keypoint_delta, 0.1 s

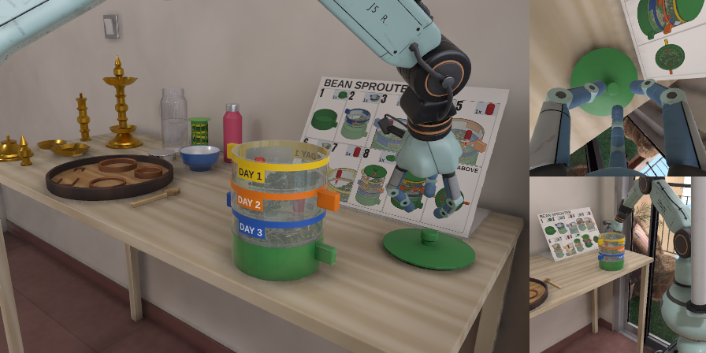R 274 248 674, 23 89 39, 97 -23 -4, 38, tips 0 -27 147, 24 13 147, -23 13 147. Base. Camera 341, 1 30 96, 100 -2 0

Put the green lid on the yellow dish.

R511513499501498504501498502t500500501i499500500m500500500 B500500500
